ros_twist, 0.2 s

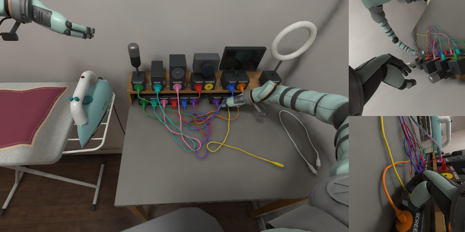R 529 -453 14, 45 -11 -89, 28 96 2, 0, tips 16 31 90, 16 45 92, 6 37 53. L 636 46 381, 53 -66 -53, 78 63 0, 20, tips 13 -23 105, 18 -55 105, 4 -56 105. Base. Head -19 46. Camera 119 -27 606, 57 -22 -79, -32 -95 3

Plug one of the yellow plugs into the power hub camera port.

right_twist: {linear: {x: -0.008, y: 0.004, z: 0.001}, angular: {x: 0.00, y: 0.12, z: 0.05}}
right_gripper: {position: 0.000}
right_thumb: {thumb_x: 0.000, thumb_y: 0.000, thumb_z: 0.000}
right_index: {index_x: 0.000, index_y: 0.000, index_z: 0.000}
right_middle: {middle_x: 0.000, middle_y: 0.000, middle_z: 0.000}
left_twist: {linear: {x: -0.002, y: 0.001, z: 0.001}, angular: {x: 0.00, y: 0.00, z: 0.00}}
left_gripper: {position: 0.020}
left_thumb: {thumb_x: 0.000, thumb_y: 0.000, thumb_z: 0.000}
left_index: {index_x: 0.000, index_y: 0.000, index_z: 0.000}
left_middle: {middle_x: 0.000, middle_y: 0.000, middle_z: 0.000}
cmd_vel: {linear: {x: 0.000, y: 0.000}, angular: {z: 0.00}}
head: {pan: 0.00, tilt: 0.00}
